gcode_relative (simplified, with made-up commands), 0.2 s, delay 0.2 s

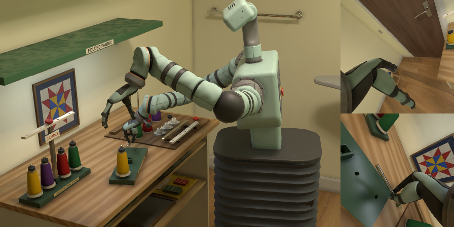R 564 -76 64, 2 -20 -98, 99 10 0, 0, tips 13 33 105, 13 48 106, 5 38 53. L 409 522 395, 0 0 -100, -71 -71 0, 81, tips 13 10 103, 18 -89 104, 3 -90 105. Base. Camera -63 1917 948, 21 -92 -34, -98 -21 -3

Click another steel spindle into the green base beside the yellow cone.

T1 G91 G1 X-27.8 Y-2.7 Z9.5 A7.6 B1.1 C0.2 S0.6
T2 G91 G1 X0.2 Y0.3 Z-0.3
